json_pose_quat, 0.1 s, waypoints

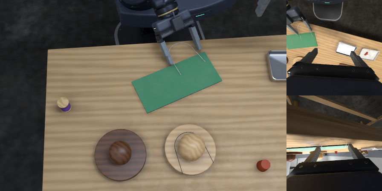R 387 -80 866, 78 23 -59, -29 96 0, 93. L 424 135 1076, 0 0 -100, 0 100 0, 110. Camera 835 -328 1716, -37 10 -92, 23 97 1
{"right": {"position": [0.387, -0.080, 0.866], "rotation": [0.450, -0.129, 0.881, 0.064], "gripper": 0.093}, "left": {"position": [0.424, 0.135, 1.076], "rotation": [0.001, 0.000, -1.000, 0.000], "gripper": 0.110}}

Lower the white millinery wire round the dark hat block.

{"right": {"position": [0.386, -0.080, 0.866], "rotation": [0.449, -0.133, 0.881, 0.066], "gripper": 0.082}, "left": {"position": [0.424, 0.134, 1.076]}}
